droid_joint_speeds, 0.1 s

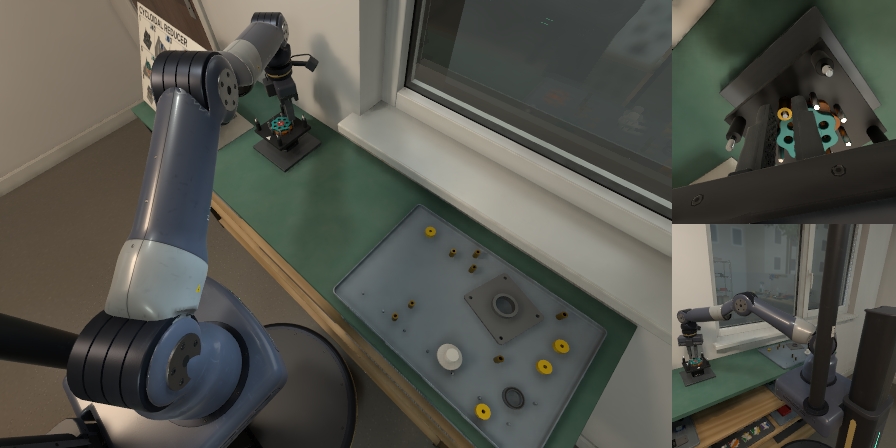R joints -36 75 26 0 80 59, 600 397 103, 0 0 -100, -39 -92 0, 16. Torso joints 557. Base. Camera 207 -234 691, 32 40 -86, 70 -71 -7

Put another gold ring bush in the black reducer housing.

[0.04, -0.23, 0.18, 0.00, 0.07, -0.04, 0.78, 0.000, 0.000, 0.000, 0.00]
